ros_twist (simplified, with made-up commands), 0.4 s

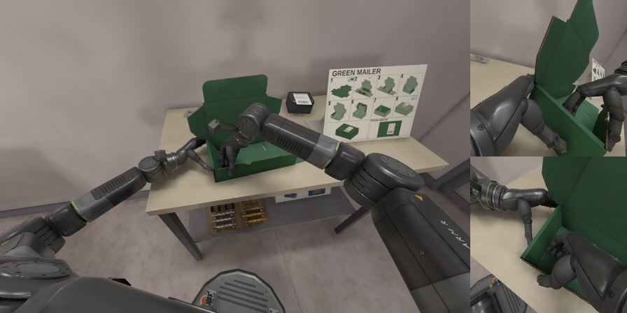R 446 137 927, -42 5 -91, 76 56 -32, 57, tips 15 10 124, 21 82 125, 4 81 125, -12 82 121, -28 85 109. L 504 206 932, 26 -90 -34, -94 -16 -29, 96, tips 15 27 114, 21 -119 116, 4 -120 117, -12 -121 113, -28 -116 93. Base. Head 13 45. Camera 91 21 1383, 66 16 -73, 23 -97 -1

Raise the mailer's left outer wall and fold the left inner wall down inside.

right_twist: {linear: {x: -0.013, y: 0.024, z: 0.004}, angular: {x: -0.03, y: 0.00, z: 0.21}}
right_gripper: {position: 0.053}
right_thumb: {thumb_x: 0.002, thumb_y: 0.000, thumb_z: 0.000}
right_index: {index_x: -0.004, index_y: -0.001, index_z: 0.000}
right_middle: {middle_x: 0.000, middle_y: 0.000, middle_z: 0.000}
right_ring: {ring_x: 0.000, ring_y: 0.000, ring_z: 0.000}
right_little: {little_x: 0.000, little_y: 0.000, little_z: 0.000}
left_twist: {linear: {x: 0.003, y: -0.001, z: -0.002}, angular: {x: 0.01, y: -0.01, z: 0.07}}
left_gripper: {position: 0.096}
left_thumb: {thumb_x: 0.002, thumb_y: -0.003, thumb_z: 0.003}
left_index: {index_x: 0.000, index_y: 0.000, index_z: 0.000}
left_middle: {middle_x: 0.000, middle_y: 0.000, middle_z: 0.000}
left_ring: {ring_x: 0.000, ring_y: 0.000, ring_z: 0.000}
left_little: {little_x: 0.000, little_y: 0.000, little_z: 0.000}
cmd_vel: {linear: {x: 0.000, y: 0.000}, angular: {z: 0.000}}
head: {pan: 0.00, tilt: 0.00}
